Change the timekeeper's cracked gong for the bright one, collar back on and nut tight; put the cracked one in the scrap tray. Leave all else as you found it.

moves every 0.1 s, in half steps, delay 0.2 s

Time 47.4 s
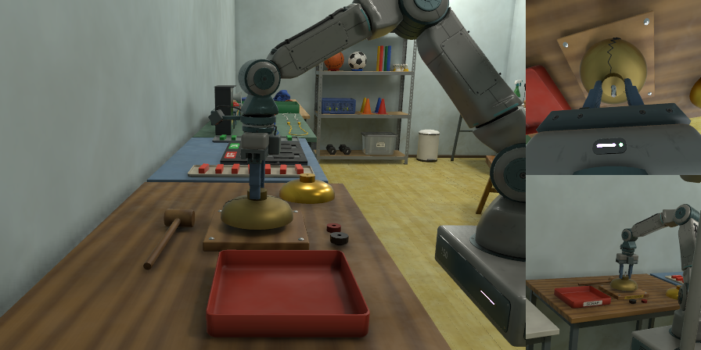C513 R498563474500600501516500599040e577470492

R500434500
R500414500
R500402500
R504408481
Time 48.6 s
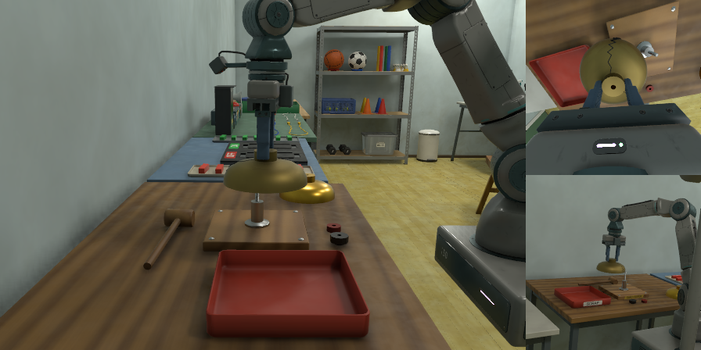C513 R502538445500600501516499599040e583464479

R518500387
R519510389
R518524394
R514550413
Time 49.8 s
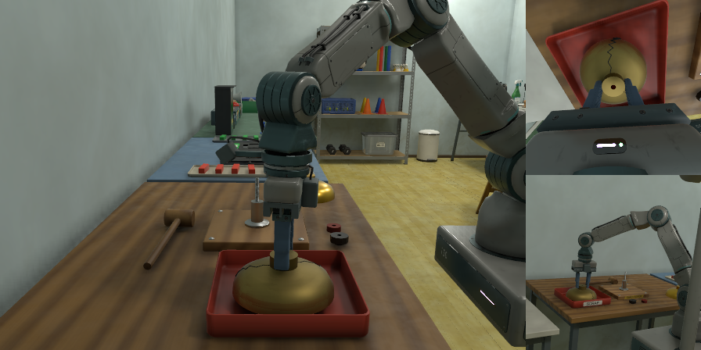C513 R508569405499600500516500599040e566474462

hold
hold
R500504502498500498516
hold
hold
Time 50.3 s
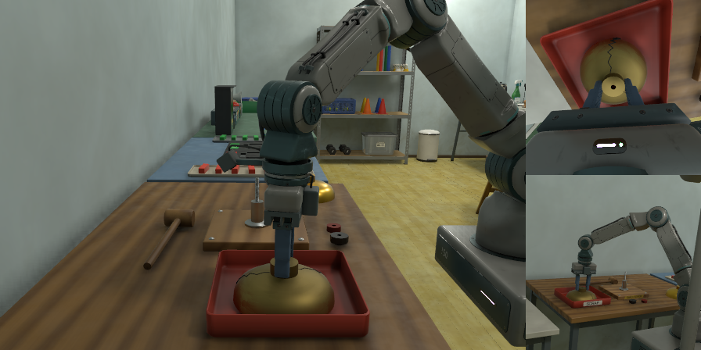C513 R508571405499600501516499599040e565475461

R500500500500498500500
R500492500500500500500
R500480500500502500500
R500454500500506500500
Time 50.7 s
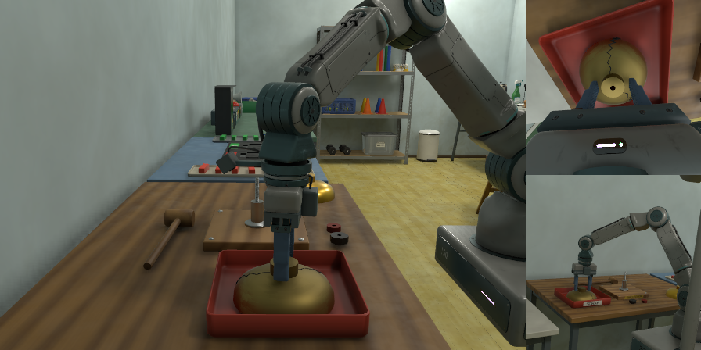C513 R508572405500600500516500599056e565476462

R502426502500510500500
R503408514500512500500
R507404533500512500500
R509422561500512500503
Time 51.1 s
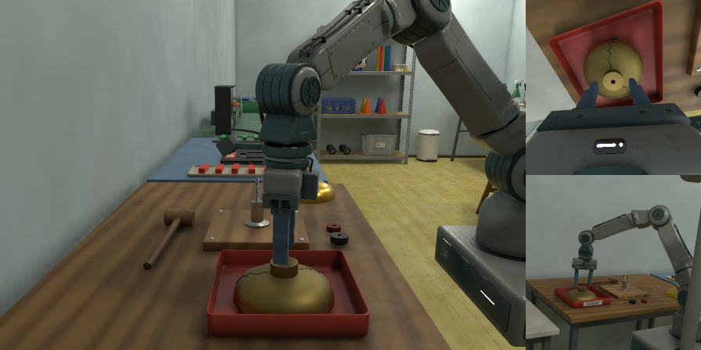C513 R508563405500600500520500598056e568473462

R514450585500514500500
R516476603500514500500
R518492609500514500500
R518498611502514498500
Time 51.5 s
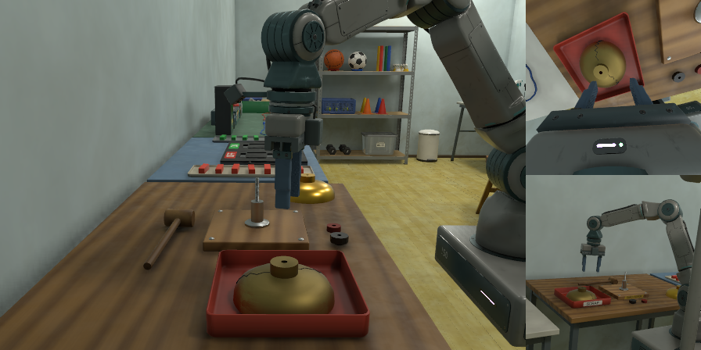C513 R510547416499600500529500596059e578465467

R518500611502514498500
R518500611500512500500
R520500610500512500500
R520500610502514500500
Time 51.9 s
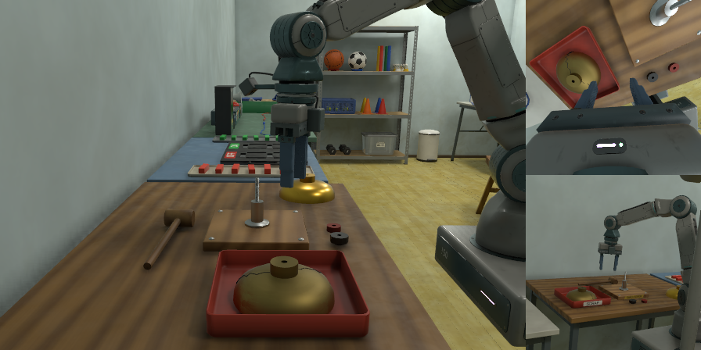C513 R513546438500600500538500592059e589460474

R518502611502514500500
R518500611500514500503
R518500611500514500500
R518500611502514500500
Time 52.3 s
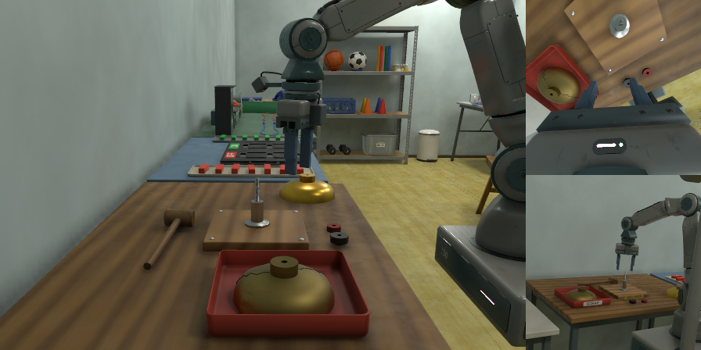C513 R517546461499600500547500588059e599456478

R518500609502512500500
R518500609500512500500
R518500611500514500500
R518500611500514500500
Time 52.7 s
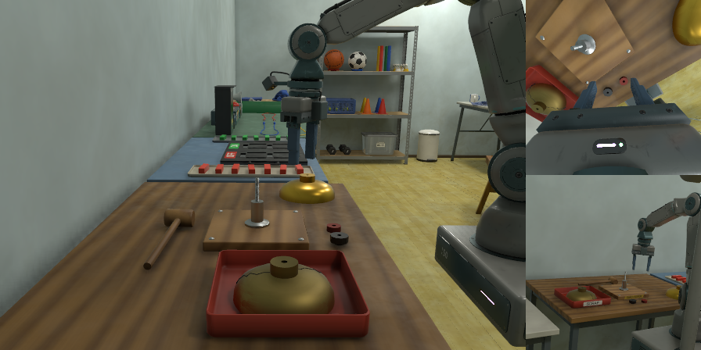C513 R521546483500600500555500584062e604455481

R520500610502514500500
R520500610502514500503e502506536
R518500611500514500500
R518500611500514500500
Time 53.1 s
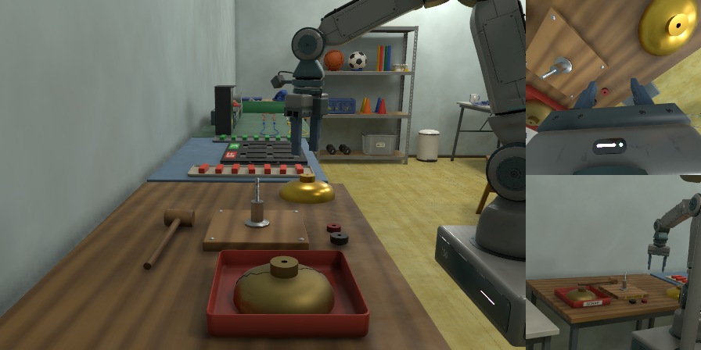C513 R525546506499600500563500578062e605456485

R518502611500512500500
R519514606502510500500
R518534601
R514556581
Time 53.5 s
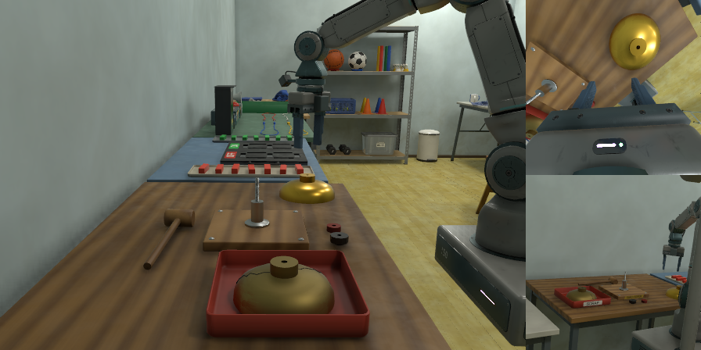C513 R529546529500600500570501571065e604458494

R508574556
R504574530
R502556510
R500534502
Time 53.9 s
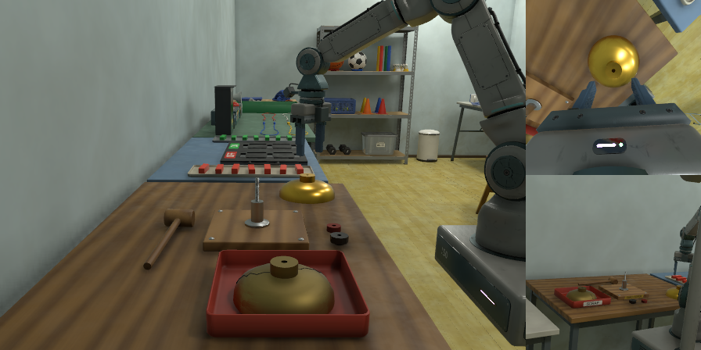C513 R532557546500600500572500570065e601463504

R500518498
R500510500
R500506500
hold
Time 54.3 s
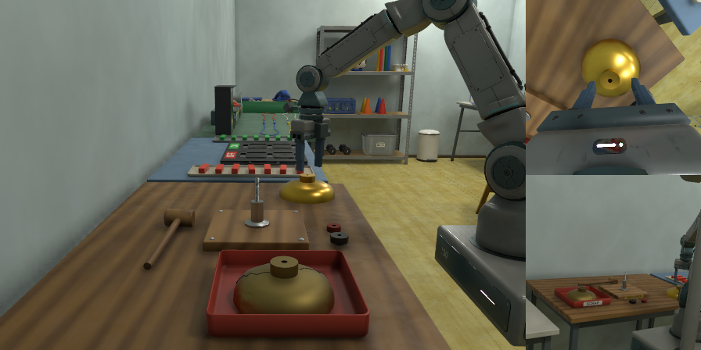C513 R532565547500600500572500570065e599465507

hold
hold
R495508497500500500495
R492518493500500500490
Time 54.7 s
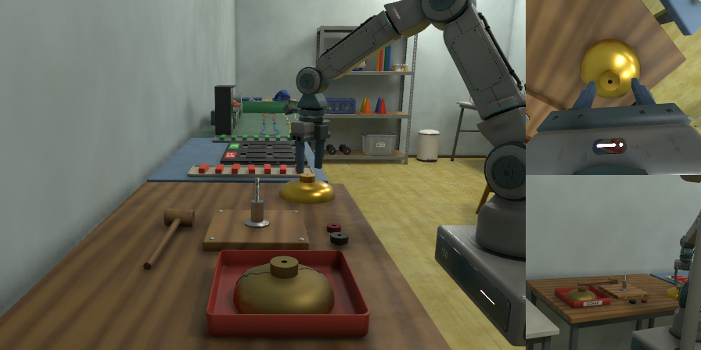C513 R532566547500600500572500570065e599465507

R492524493
R495522497
R498516498
R498510500
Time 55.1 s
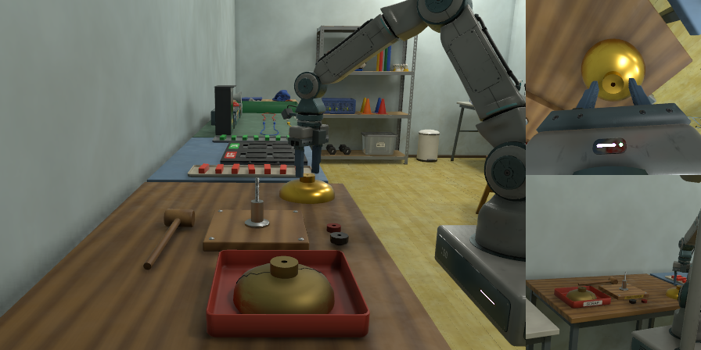C513 R531570546500600500572500570055e597466508

R500506500
R500504500500500500497
R500502500500500500497
hold
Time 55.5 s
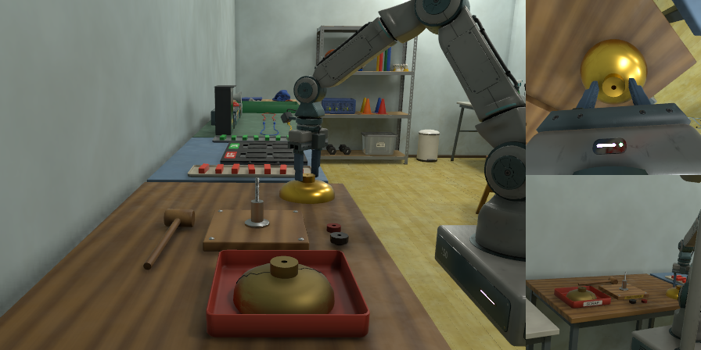C513 R531572546500600500572500570055e596467509

R500498500500500500460
R500498500500500500460
R500498500500500500490
R500498500500500500490
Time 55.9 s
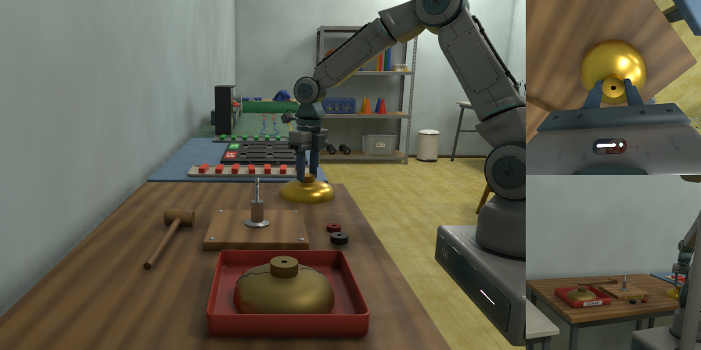C513 R531572546500600500572500570040e596467509

R500490500500498500490
R500476500500496500500
R500448500500492500500
R500416500500486500500
R500388498500482500500
R498378492500480502500
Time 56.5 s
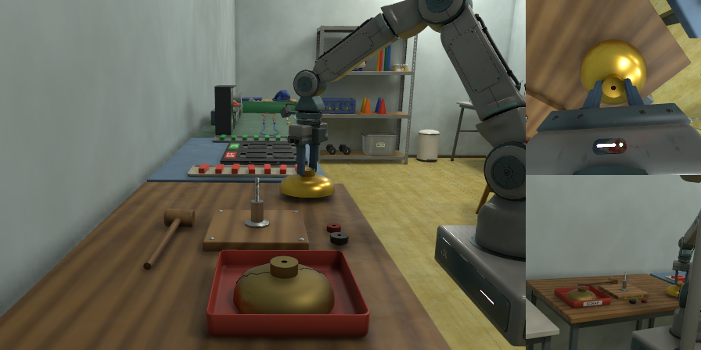C513 R530566546500600500569500573040e598466508

R490386473500480502500
R479404449500480500500e517486474
R463430424500480500500e507490478
R457460407500480500500
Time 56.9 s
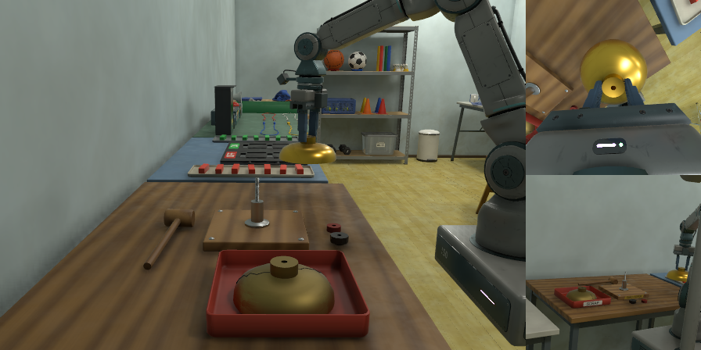C513 R529543543500600500558500582040e603461502

R453482398500480500500
R452492394500478500500
R452494394500478500500
R452496394500480500500
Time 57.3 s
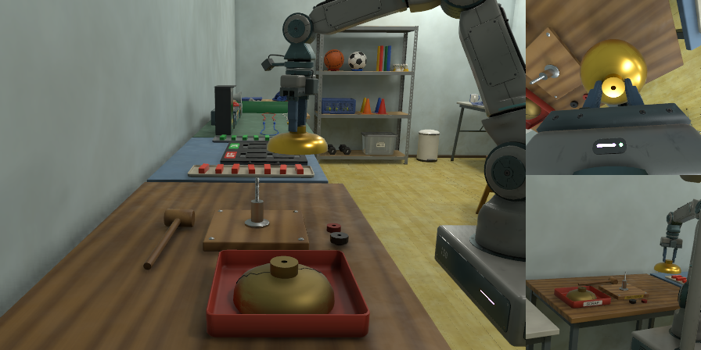C513 R520537524500600500545500589040e603459497

R452496394500480500500
R453496396500480500500
R453494396500480500500
R452494394498480502500
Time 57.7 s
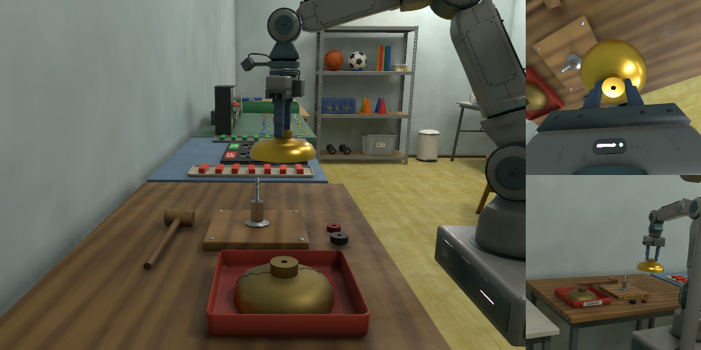C513 R510537502500600500531499595040e597460493

R456498401498482502500
R463504414500486500500
R472520437500492500500
R482542463
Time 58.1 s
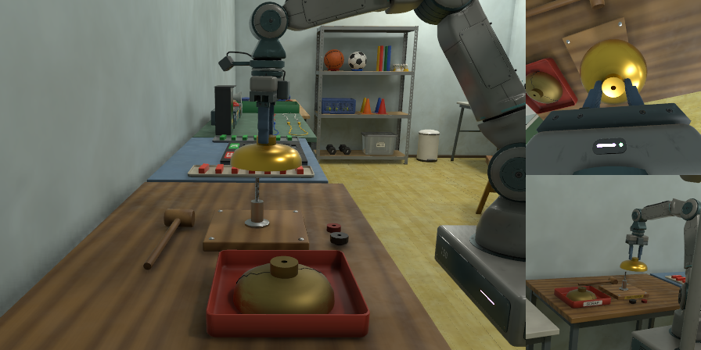C513 R501537481499600500518500598040e589463490

R493550485
R500544498
R502526500
R502510500
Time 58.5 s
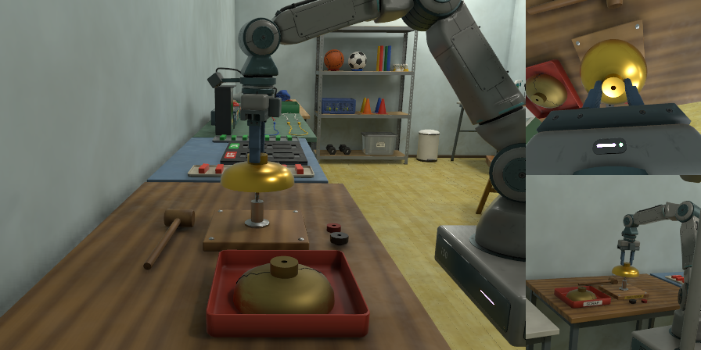C513 R497546474499600500516500599040e582466489

hold
hold
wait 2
R500500502
R500506502
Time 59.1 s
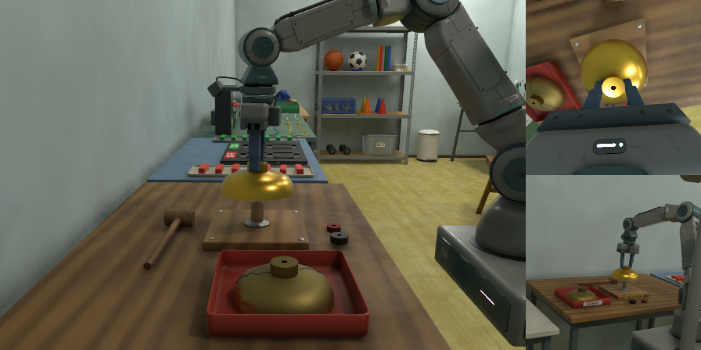C513 R497549474499600500516500599040e581466490

R500510502
R500506500
R500502500
hold
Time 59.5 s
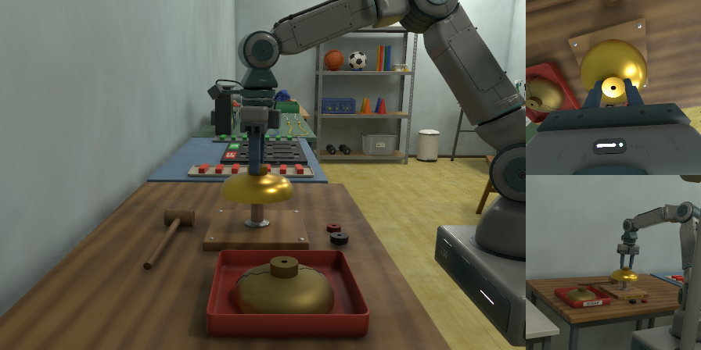C513 R497551475499600500516500599040e581467490

hold
R502494500
hold
hold
hold
R502494500
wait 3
R500504500
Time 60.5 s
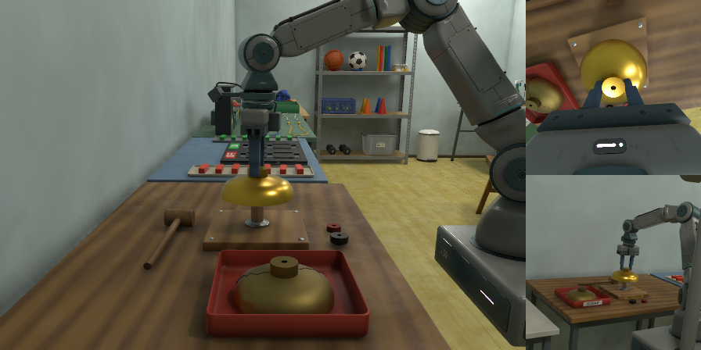C513 R497552474499600500516500599040e581467490

R500516500
R500528500
R502534500
R502534500
R502528500
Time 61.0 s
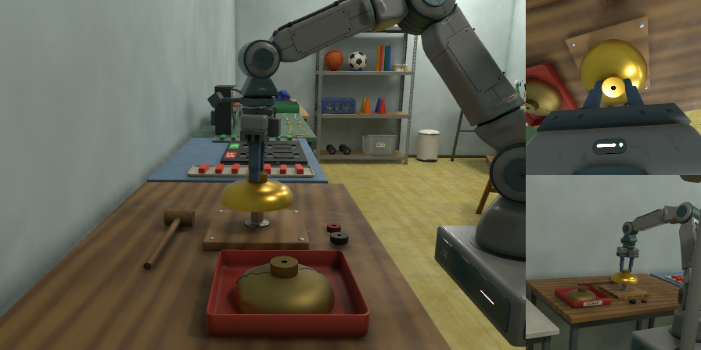C513 R497555474499600500516500599040e580468491

R500518500
R500510500
R500502500
hold
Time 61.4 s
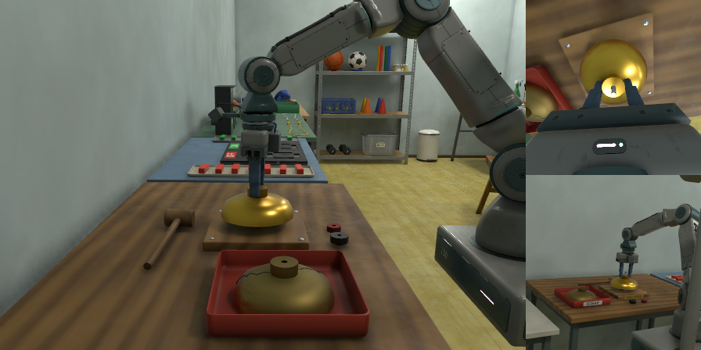C513 R497562474499600500516500599040e578469492

hold
R502500500500500500516
hold
hold
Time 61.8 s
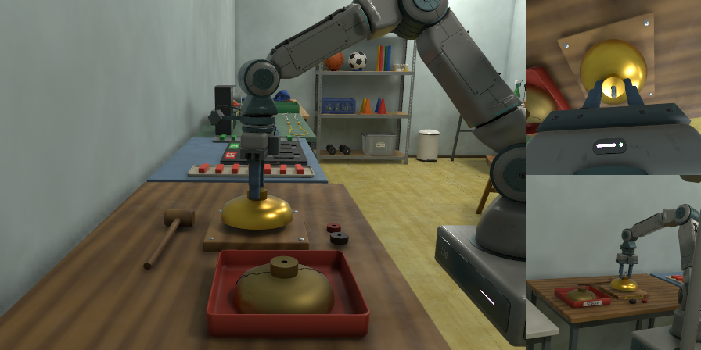C513 R497563474499600500516500599040e577470492

hold
R500494502
R500480500
R500456500
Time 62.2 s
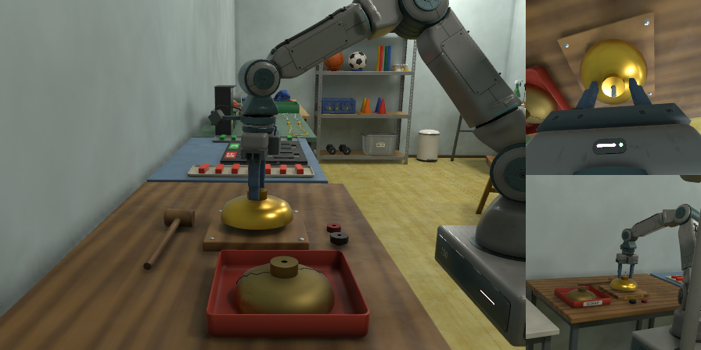C513 R498563474499600500516500599056e577470492

R502430500500502500500
R523424503500504500500
R555438506500504500500
R586464508500504498500
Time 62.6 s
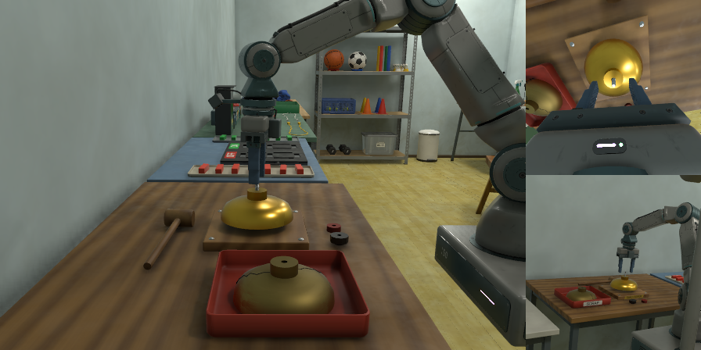C513 R498553474499600500517500599056e580468491

R600484509500504498500
R605498510500504498500
R606506509500504500500
R600522509500504500497
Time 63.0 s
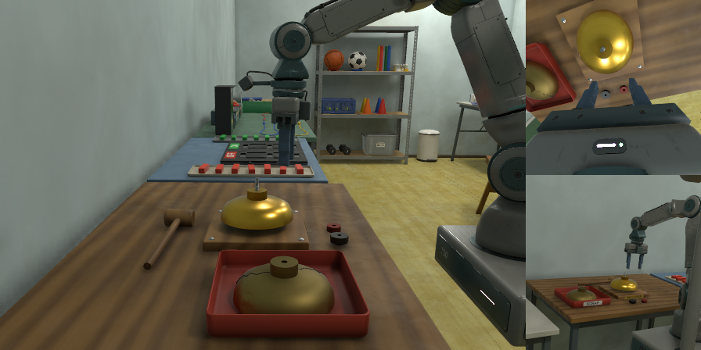C513 R515546476500600500520500598056e596459486

R590544509
R567570508500502498500
R542590505
R519596502
